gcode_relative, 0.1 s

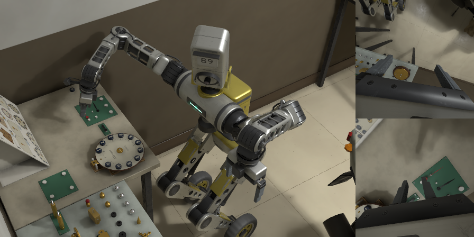R 433 -366 82, 23 -15 -96, -54 -84 0, 35. L 325 466 334, 0 0 -100, 0 100 0, 110. Base. Camera 1021 1009 1469, -45 -55 -70, -78 62 1

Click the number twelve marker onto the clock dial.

T1 G91 G1 X-5.2 Y-23.3 Z0.2 A-1.1 B-1.0 C-10.7 S35.0
